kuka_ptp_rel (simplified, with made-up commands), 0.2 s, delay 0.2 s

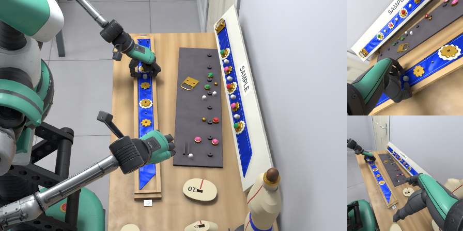R joints 74 97 -53 123 128 -61 -6, 391 -241 277, -21 37 -91, 80 60 6, 96, tips 15 -12 123, 21 106 124, 4 106 125, -13 107 122, -28 104 102. L joints 62 96 -87 131 29 -39 67, 402 336 18, 2 0 -100, -100 0 -2, 14, tips 17 -26 106, 17 -67 108, 7 -44 72, -10 -40 62, -22 -39 56. Torso joints 207. Base. Camera 394 -1116 1305, 6 70 -71, 100 -6 2

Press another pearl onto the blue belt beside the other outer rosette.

L: PTP_REL {A1 0.16, A2 0.36, A3 0.38, A4 0.37, A5 0.78, A6 -0.20, A7 -0.55}
L: GRIP(14.2)
L: SET_ring({ring_x 0.0, ring_y 0.1, ring_z 1.1})
L: SET_little({little_x 0.4, little_y -0.1, little_z 1.4})
